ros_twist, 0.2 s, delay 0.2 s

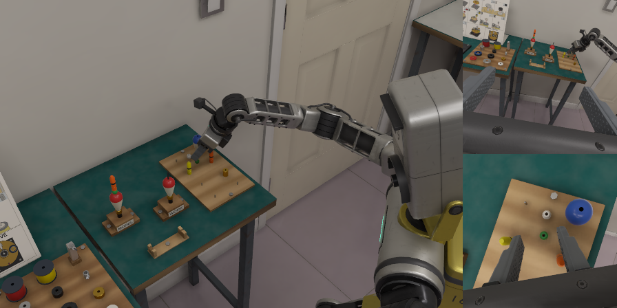R 628 -238 60, 51 -1 -86, -2 -100 0, 44. L 159 374 322, 82 -53 -23, -54 -84 1, 110. Base. Camera 205 754 998, 23 -71 -66, -95 -32 1

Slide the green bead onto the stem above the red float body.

right_twist: {linear: {x: 0.005, y: -0.001, z: -0.006}, angular: {x: 0.01, y: 0.00, z: -0.04}}
right_gripper: {position: 0.024}
left_twist: {linear: {x: 0.000, y: 0.000, z: 0.000}, angular: {x: 0.00, y: 0.00, z: 0.00}}
left_gripper: {position: 0.110}
cmd_vel: {linear: {x: 0.000, y: 0.000}, angular: {z: 0.00}}
